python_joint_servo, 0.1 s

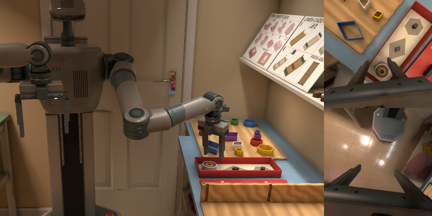R joints 105 33 -88 115 -74 94 -97, 510 -116 274, 0 0 -100, 0 100 0, 128. L joints 71 -8 84 114 103 91 17, 415 581 63, -9 16 -98, 87 50 0, 69. Torso joints 670. Base. Camera 1619 -95 694, -90 32 -30, 32 95 4
right.servo_j([1.834, 0.574, -1.535, 2.014, -1.296, 1.635, -1.688])
right.gripper.move(0.128)
left.servo_j([1.233, -0.146, 1.458, 1.983, 1.806, 1.580, 0.296])
left.gripper.move(0.069)
torso.move(0.670)
base.move(0.000, 0.000, 0.000)

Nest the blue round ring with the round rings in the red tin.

left.servo_j([1.208, -0.019, 1.480, 1.989, 1.850, 1.587, 0.135])
